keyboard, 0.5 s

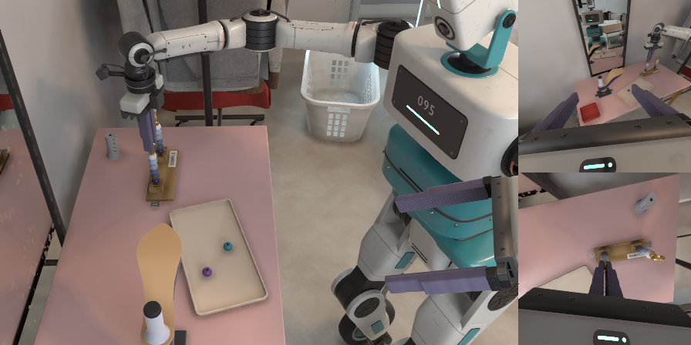R -255 841 1053, 0 100 0, 28 0 96, 4. L 194 548 487, -84 48 25, 26 -5 96, 128. Base. Camera 1774, 1 66 75, 100 -1 0

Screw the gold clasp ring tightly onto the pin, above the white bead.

R> d1 s1 e59 x4
